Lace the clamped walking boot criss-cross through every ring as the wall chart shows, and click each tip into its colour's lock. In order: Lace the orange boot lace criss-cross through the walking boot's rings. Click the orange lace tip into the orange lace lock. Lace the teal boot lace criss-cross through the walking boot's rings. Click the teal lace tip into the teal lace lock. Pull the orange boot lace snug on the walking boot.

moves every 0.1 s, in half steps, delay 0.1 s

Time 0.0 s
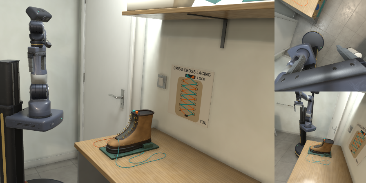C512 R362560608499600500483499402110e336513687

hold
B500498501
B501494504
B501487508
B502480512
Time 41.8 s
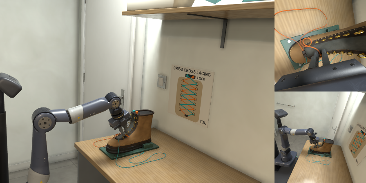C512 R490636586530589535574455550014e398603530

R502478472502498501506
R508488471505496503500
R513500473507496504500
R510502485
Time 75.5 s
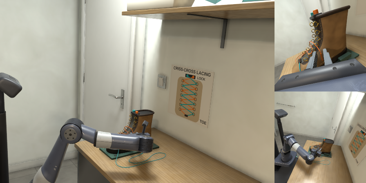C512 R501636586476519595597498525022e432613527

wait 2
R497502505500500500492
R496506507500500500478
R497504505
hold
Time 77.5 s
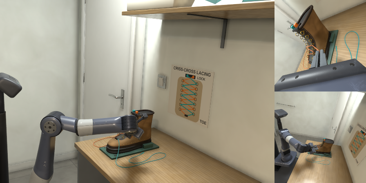C512 R502628570515557581579542456003e408604526

R486466487481554537500
R487466491485556535500
R484466496489556532500
R482468501494558531500
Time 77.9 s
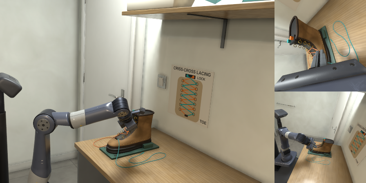C512 R499620568528572564541551424003e401603527

R481468507500560527500
R481470514507560519500
R480472518512562513500
R479478523519564509500
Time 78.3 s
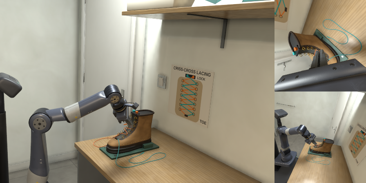C512 R495614570541577549494556417003e394602527

R482484526522562504500
R488498531524560497500
R495512533526558490500
R498518530524546489500
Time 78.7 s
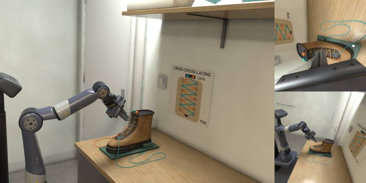C512 R492612575559571539463567436003e385602524

R501520525519534488500
R504522520516528489500
R503522518516526489500
R506522519514524490500
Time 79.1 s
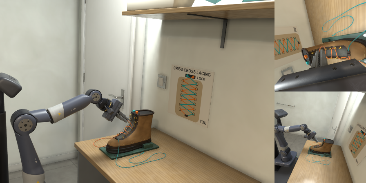C512 R492616582577558528454580461003e380603519

R507520519512522490500
R509520516510520491500
R509520516510518491500
R512522519510518493500
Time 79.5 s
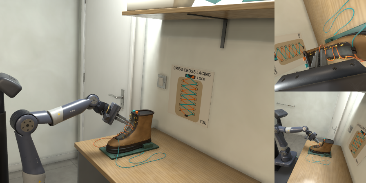C512 R494620585584550521456586474003e381603519

R516524520510516493500
R515516516507510494500
R511508509
hold
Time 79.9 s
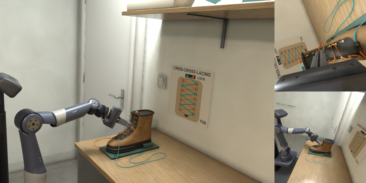C512 R497625590589544515458590485003e385602522

R504500499
hold
hold
hold
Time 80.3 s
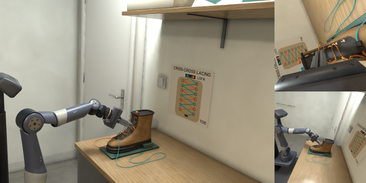C512 R498625590589544514458590485003e386602523

R501500504500498500500
R502498508499496498500
R501498510498498499500
R496500509
R495500510498504501500
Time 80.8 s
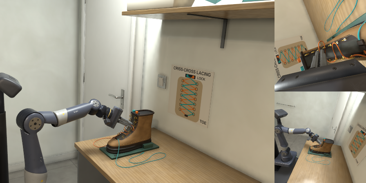C512 R498625592589543515459590483003e387602523

R496500507
R499500504499502498500
hold
hold
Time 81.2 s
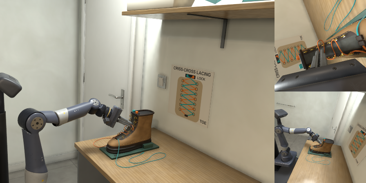C512 R497625594589543513459590483003e388602524

hold
hold
R502500506502486501500
R504502513507470502500
R502500514507466502500
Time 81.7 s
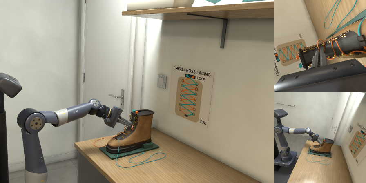C512 R497625595587543524461590481003e386602523

R498500513504470501500
R497498511502478501500
R498498509502488499510
R501500502500494500500
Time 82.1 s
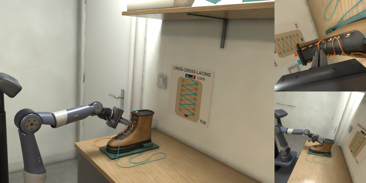C512 R497625598582543538463590477003e384602522

hold
hold
R499498498
R490494495
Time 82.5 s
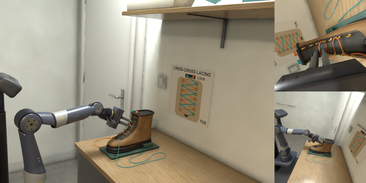C512 R497625598581543540464590476013e384602522

R481490493
R472490498500502500500
R470494504499504498507
R473498516498506499500
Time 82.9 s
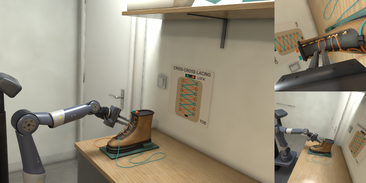C512 R492624598582543538464590476016e381603519

R479502523498508499500
R490504517
hold
hold
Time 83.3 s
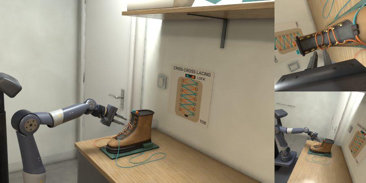C512 R489624601584543535464590477020e383603519

hold
hold
R506504505491518496506
R512510511483536492500
R516514518480548487500
